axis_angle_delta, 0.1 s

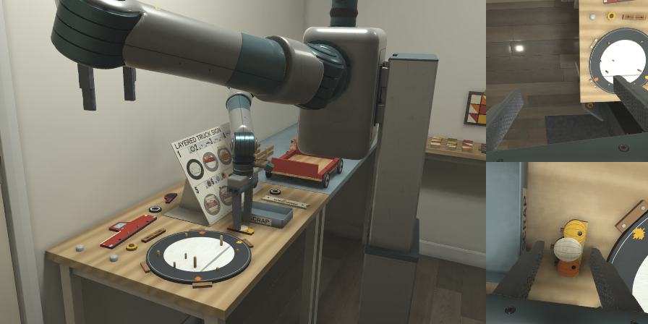R 343 -117 30, 0 0 -100, 11 99 0, 64. L 485 330 479, 0 0 -100, 0 -100 0, 128. Base. Camera -116 1121 636, 33 -90 -29, -93 -36 2

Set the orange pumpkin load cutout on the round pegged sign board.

right position: 0.0 0.0 -1.4; rotation: 0.45 -0.89 0.07 0.2
left position: 0.0 0.0 0.0
base: 0.0 0.0 0.0
